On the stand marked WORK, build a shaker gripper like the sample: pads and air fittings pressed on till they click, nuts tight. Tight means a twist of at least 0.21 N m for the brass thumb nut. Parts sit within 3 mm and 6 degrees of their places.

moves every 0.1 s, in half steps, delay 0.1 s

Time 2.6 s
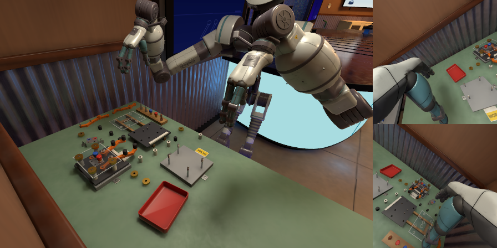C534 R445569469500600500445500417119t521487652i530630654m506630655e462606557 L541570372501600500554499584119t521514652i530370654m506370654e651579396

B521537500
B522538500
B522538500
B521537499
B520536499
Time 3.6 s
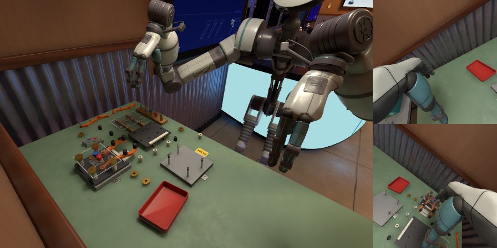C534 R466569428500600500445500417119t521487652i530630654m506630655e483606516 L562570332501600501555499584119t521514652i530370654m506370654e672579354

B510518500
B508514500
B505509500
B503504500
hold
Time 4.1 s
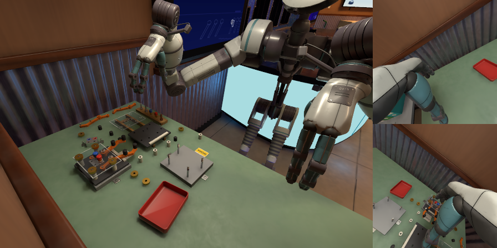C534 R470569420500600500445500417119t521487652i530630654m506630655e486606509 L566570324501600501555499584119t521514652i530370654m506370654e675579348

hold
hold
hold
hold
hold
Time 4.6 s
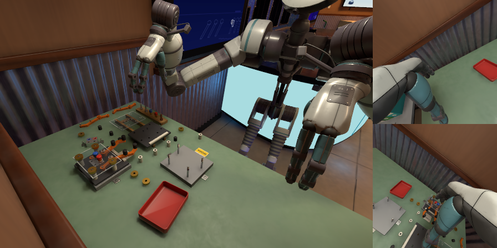C534 R469569421500600500445500417119t521487652i530630654m506630655e486606509 L565570324501600500555499584119t521514652i530370654m506370654e675579348

hold
hold
E497500
E479500
E452500
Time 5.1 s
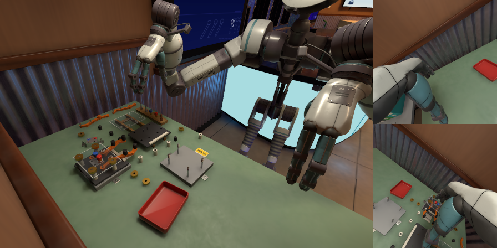C534 R469569420500600500445500417119t521487652i530630654m506630655e486606509 L566570324501600500555499584119t521514652i530370654m506370654e675579348

E429500
E425500
E444500
hold
hold
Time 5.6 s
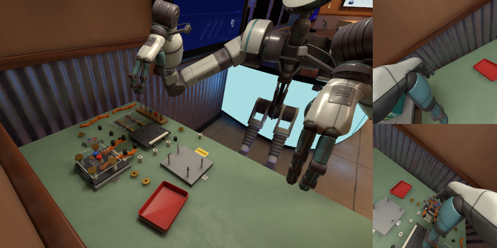C534 R469569420500600500445500417119t521487652i530630654m506630655e486606509 L566570324501600500555499584119t521514652i530370654m506370654e675579348

hold
hold
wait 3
Rt500497499i500504498m500501499
Rt500488495i500514493m500509495
Rt501479488i500523485m500516489
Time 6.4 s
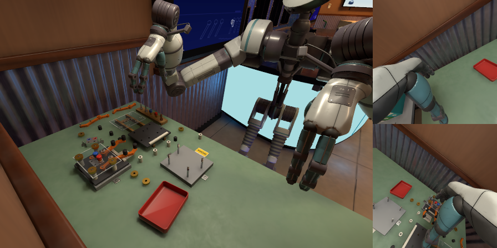C534 R469569420500600500445500417119t521485651i530631653m506631654e486606509 L566570324501600500555499584119t521514652i530370654m506370654e675579348

Rt499475483i500527480m500525482
Rt501481484i500515487m500517486
Rt498490490i500508491m500512490
Rt498496495m500506494
Rt500499497
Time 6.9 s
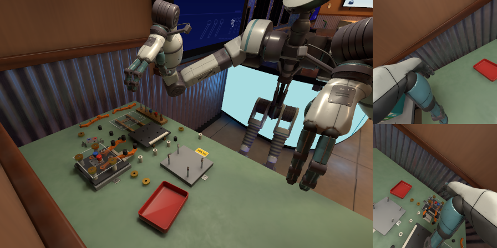C534 R469569420500600500445500417119t521456632i530659632m506657634e486606509 L566570324501600500555499584119t521514652i530370654m506370654e675579348

R500502500t501501500i500498502m500499502
R499516506489488504500t501505503i500494505m500495505e503512550 L506508491499502504500
R495532513478474507500t501505504i500494505e507524611 L515518481499504506500
R493552523475462509500t500505505i500495504m500496504e515530635 L524532469
R491568529480454508500t500503502i500498501m500498500e532544617 L529540457500498498500
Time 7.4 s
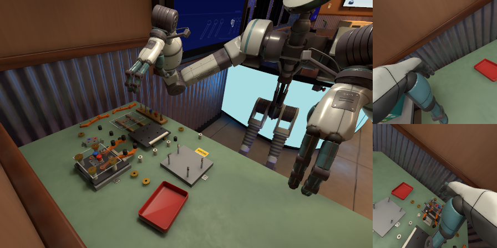C534 R469572421497600492453492412119t521460633i530655635m506655636e487608520 L567572321499600500556501583119t521514652i530370654m506370654e679581348

R487584528488448507500t500501500i500500501m500498501e543554586 L533552446
R482598524499440506500t500502502i500499501e536540558 L538560437500498498500
R479610526509434504500t500510506i500493503m500496502e521520540 L540566437
R479614530516428504500t500500501i500499501m500500501e509506523 L526554459
R478612532516426502500t500498500e499494506 L512532482
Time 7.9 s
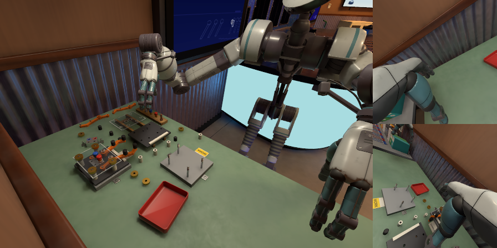C534 R465596428497599485503485401119t521465637i530650638m506652638e495618541 L576587308500600501555499584119t521514652i530370654m506370654e690586350

R479608528518422500500i500504499e487484487 L500516498
R482598524519422498500e477472476
R485586521513434499500e473462492
R487576520504450499500e483474502
R490560514502470500500
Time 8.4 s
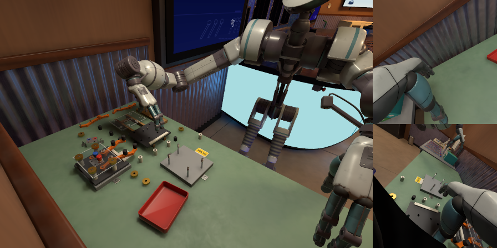C534 R460626436501600498569498428119t521463638i530653638m506653639e491612541 L577591305500600500555500584119t521514652i530370654m506370654e692588351

R494540509500486500500
R499520504500494500500
hold
hold
hold
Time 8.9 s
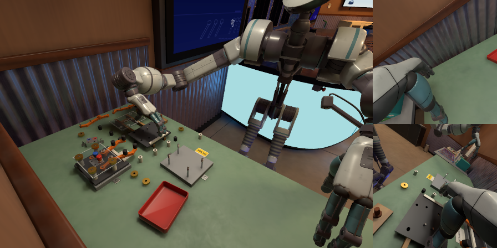C534 R459633438502600498577497436119t521463638i530653638m506653639e492613540 L578591305500600500555500584119t521514652i530370654m506370654e692588351

hold
R500510498
R499522496
R499534496502498500500
R500540498
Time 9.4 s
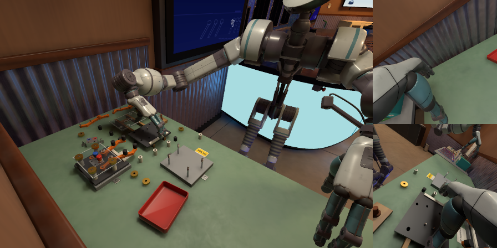C534 R459637437502600499577498436119t521463638i530653638m506653639e492614540 L578591305500600500555500584119t521514652i530370654m506370654e692588351

R500534498
R500522500
R500508500
hold
hold
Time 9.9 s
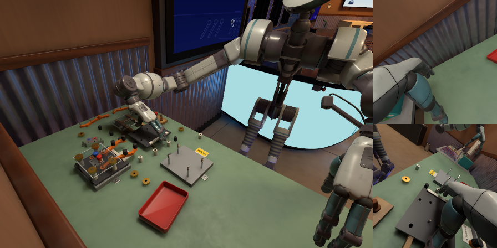C534 R459642437502600499577498436119t521463638i530653638m506653639e493616540 L578591305500600500555500584119t521514652i530370654m506370654e692588351

Rt500501501i500497502m500498501
Rt500505503i500494505m500495504
Rt500505503m500495504
Ri500494504m500495504
Ri500494504m500495504
Ri500494504m500495504
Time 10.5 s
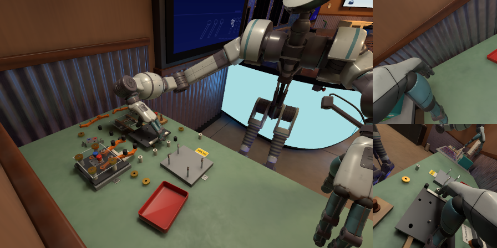C534 R459642437501600499577498436119t521468641i530645643m506647644e493616540 L578591305500600500555500584119t521514652i530370654m506370654e692588351

Rt500497499i500496503m500495503
Rt500495497i500495503m500495503
Rt500495497i500495503m500495503
Ri500496503m500496503
Ri500501499m500496503
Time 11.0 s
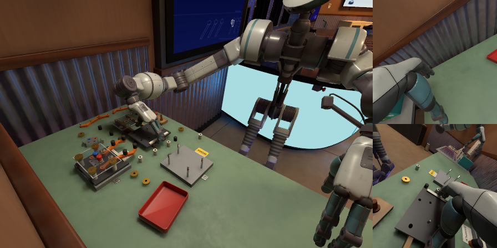C534 R459642437502600499577498436119t521464638i530639648m506638650e493616540 L578591305500600500555500584119t521514652i530370654m506370654e692588351

Rm500496503
Ri500497501m500500499 L500500500
Rt500506504i500492504m500498500
Rt500515509i500485506m500493501
Rt501525511i499478506m500489502
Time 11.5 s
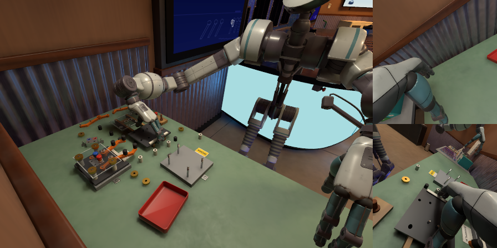C534 R459642437502600499577498436119t522470643i530634650m506635651e493616540 L578591305500600500555500584119t521514652i530370654m506370654e692588351

Rt501524509i499480505m500490501
Rt501525509i499476507m500487503
Rt500530508i500476507
hold
Rt500529507i500474506
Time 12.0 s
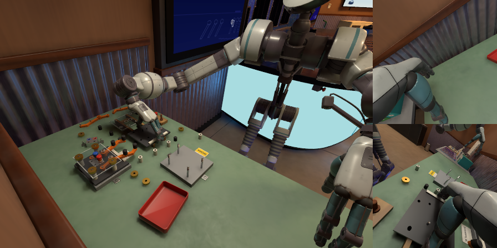C534 R459642437502600499577498436119t522473646i530635651m506633653e493615540 L578591305500600500555500584119t521514652i530370654m506370654e692588351

hold
hold
R500488498500494500500
R503468497500486500500t500527507i499472507m500486502e481472495
R516448483500472502500e464446485
R532438469500458502500e456434467
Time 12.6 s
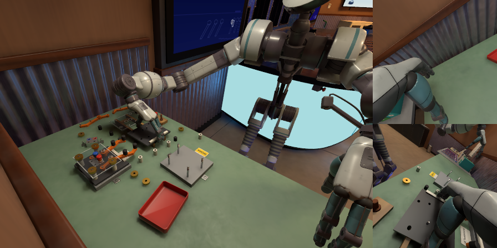C534 R459638437502600500582498442119t523473646i530635651m506633653e489610538 L578591305500600500555500584119t521514652i530370654m506370654e692588351

R548448452500448500500t498527506e458436445
R559464444500444498500e463442432
R567474436500444498500e471446421
R570478430500444498500e477448414
R570478430500446498500t500525505i499472505m500483501e480446409
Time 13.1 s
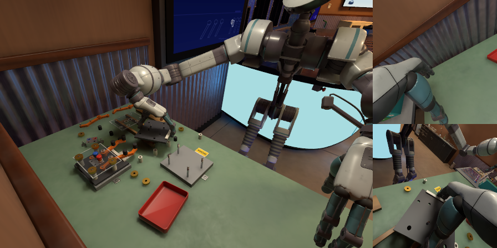C534 R472628424501600500599499483119t522480648i530629653m506630654e481597525 L578591305500600500555500584119t521514652i530370654m506370654e692588351

R572482431502446499500t501519503i500486500m500489500e485446406
R572480429500444500500t500480497i501517497m500501500e491442401
R572482431500444500500t500479498i501518497m500501500e497440399
R569480434500442500500t500483499i501513497m500498500e504434398
R564484437500442500500t500499500i500502498e509432399
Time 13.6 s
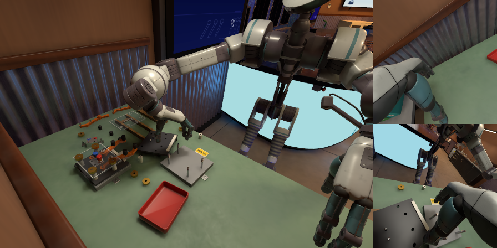C534 R492622405501600501594499535108t521488652i530617656m506616655e478582499 L578591305500600500555500584119t521514652i530370654m506370654e692588351

R559496444500446500500t500505502i500499499m500495500e514440407
R550512452500452500500i500496500m500495500e517450420
R529526472500464500500t500504501i500495500m500495500e512460447
R509532490500478500500t500506501i500495500m500495500e506472475
R500524502500490500500t500505500i500495500m500495500
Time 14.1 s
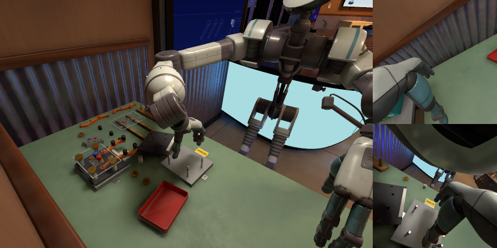C534 R506623392500600502567498574100t522490653i530615655m506608655e481567476 L578591305500600500555500584119t521514652i530370654m506370654e692588351

Rt500505500i500495500m500495500
Rt500504500i500495500m500495500
Rt500505500i500495500m500495500
Rt500504500i500495500m500495500
Rt500504500i500495500m500494500
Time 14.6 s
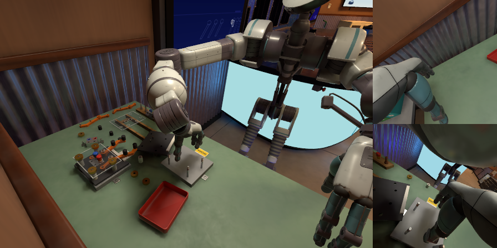C534 R506626392500600502564498577083t522500654i530606655m506599655e482566475 L578591305500600500555500584119t521514652i530370654m506370654e692588351

Rt500504500i500495500m500494500
Rt500504500i500495500m500494500
Rt500504500i500495500m500494500
Rt500504500i500495500m500494500
Rt500504500i500495500m500494500
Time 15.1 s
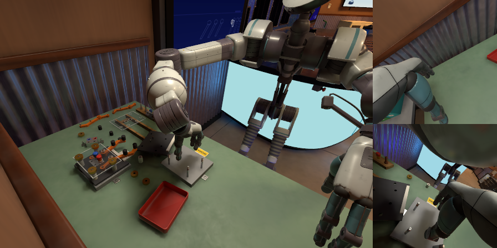C534 R506626392500600502564498577068t522505654i530598655m506590655e482566475 L578591305500600500555500584119t521514652i530370654m506370654e692588351

Rt500505500i500495500m500494500
Rt500505500i500495500m500494500
Rt500505500i500495500m500494500
Rt500506500i500495500m500494500
Rt499506500i500495500m500494500
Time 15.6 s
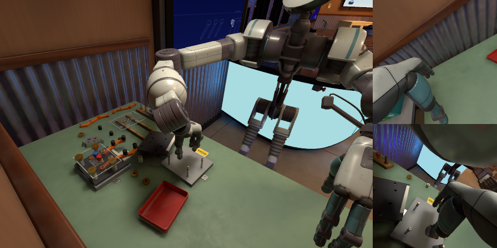C534 R506626392500600502564498577052t522513654i530590655m506580655e482566475 L578591305500600500555500584119t521514652i530370654m506370654e692588351

Rt499507500i500495500m500494500
Rt500507500i500495500m500494500
Rt500507500i500495500m500494500
Rt500507500i500495500m500494500
Rt500507500i500495500m500494500
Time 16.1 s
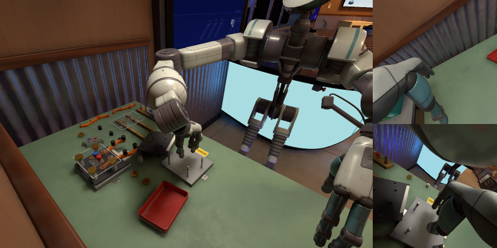C534 R506626392500600502564498577033t521523654i530582655m506571655e482566475 L578591305500600500555500584119t521514652i530370654m506370654e692588351

Rt500507500i500495500m500494500
Rt500507500i500495500m500496499
Rt500507500i500495500
Rt500508500i500494500
Rt500507500i500494500
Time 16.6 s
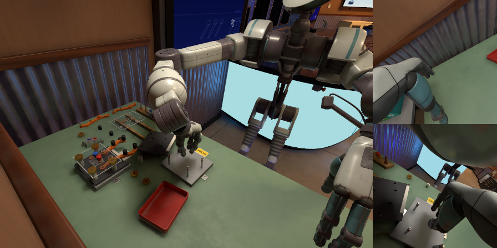C534 R506626392500600502564498577017t522532654i530575655m506564654e482566475 L578591305500600500555500584119t521514652i530370654m506370654e692588351

Rt500507500i500494500
Rt500507500i500494500
Ri500498500m500506501
R498500501500508500500t500500499i500507499m500511500e497488505
R493500504500520500500t500494499i500513500m500513500e490476514
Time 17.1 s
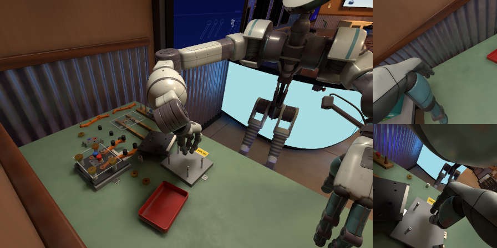C534 R506626392500600502565498576003t522543654i530567655m506567655e481565476 L578591305500600500555500584119t521514652i530370654m506370654e692588351

R490498508500530500500t500491500i500514500m500513500
R489500510500536500500t500489500i500512500m500512500e486494534
R487500509500540500500t500489500i500510500m500511500e487498538
R488498507500540500500t500488500i500511500m500511500e486500540
R489500510500540500500t500489500i500511500m500511500e486502542
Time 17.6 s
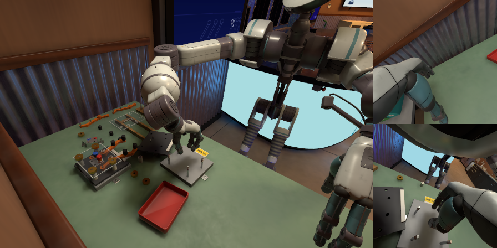C534 R503626394500600503583499556033t522531653i530585655m506585654e479562482 L578591305500600500555500584119t521514652i530370654m506370654e692588351

R489500510500540500500t500489500i500511500m500511500
R487496509498540500500t500489500i500511500m500511500
R487500509498540500500t500488500i500511500m500511500
R489500510500540500500t500488500i500511500m500511500
R487500509500540500500t500489500i500511500m500511500
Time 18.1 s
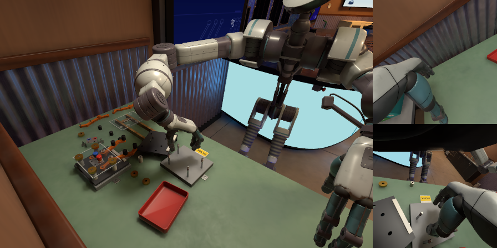C534 R500626396500600503598500518072t521512653i530605655m506605654e475563496 L578591305500600500555500584119t521514652i530370654m506370654e692588351

R487500509500540500500t500489500i500510500m500510500
R489500510500540500500t500489500i500510500m500510500
R489500510498540500500t500489500i500510500m500511500
R489500510498540500500t500489499i500509500m500511500
R489500510500540500500t500490498i500509498m500511499
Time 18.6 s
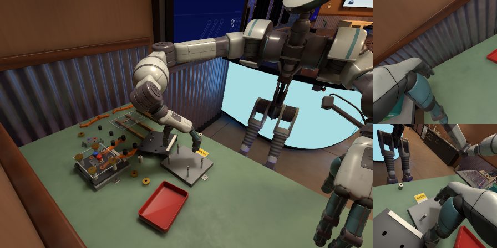C534 R497626399501600503598500480108t521494653i530623655m506622655e473564509 L578591305500600500555500584119t521514652i530370654m506370654e692588351

R487500509500540500500t500490496i500510496m500511497
R488500507498540500500t500489495i500511495m500511496
R489500510498540500500t500489494i500512494m500511494
R489500510500540502500t499489494i500511493m500510493e498488551
R489500510500538502500t499489494i500511492m500511492e499484547
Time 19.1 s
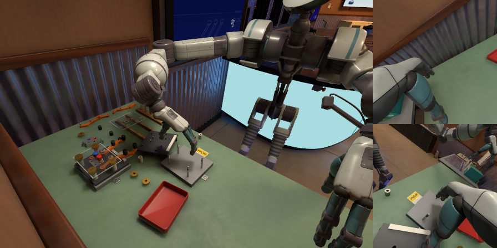C534 R494626401502600503583500445119t521477647i530639648m506640649e472562522 L578591305500600500555500584119t521514652i530370654m506370654e692588351

R489498510498538500500t498489494i500511491m500511492e500486545
R487500509498540500500t499492494i500509493m500508493
R487500509500540500500t501495496i500505496
R489500510500540502500t502498497
R489500510500540502500m500501500
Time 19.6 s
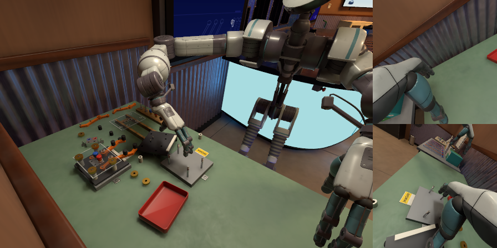C534 R491626403502600503560501420119t520464639i530652638m506652639e472560532 L578591305500600500555500584119t521514652i530370654m506370654e692588351

R489500510500540502500
R489500510500538500500
R487500509500538500500
R486500509500540500500
R485500511500540502500e504486528
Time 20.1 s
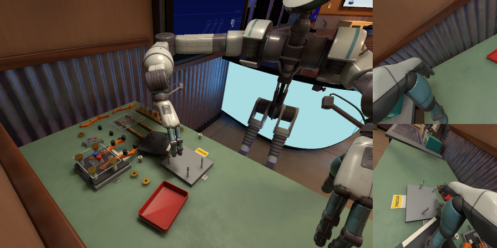C534 R488626406503600502527501404119t522463637i530652638m506653639e473558541 L578591305500600500555500584119t521514652i530370654m506370654e692588351

R487500513500540502500
R487498513500540500500
R485500511500540500500
R485500511500540500500
R485500511500540500500
